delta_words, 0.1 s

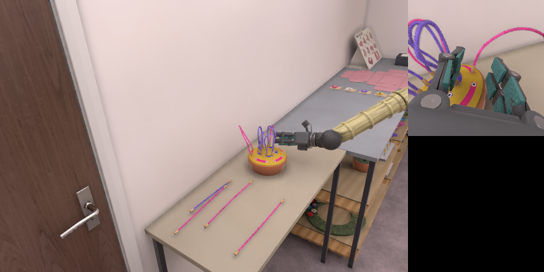R 301 733 1276, -80 23 56, 58 56 59, 49. Base. Camera 847, -4 48 88, 100 8 0

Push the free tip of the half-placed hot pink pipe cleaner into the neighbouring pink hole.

R right 24 up 28 tipnear 10 cw 1 tipleft 2 open 8 B500500500
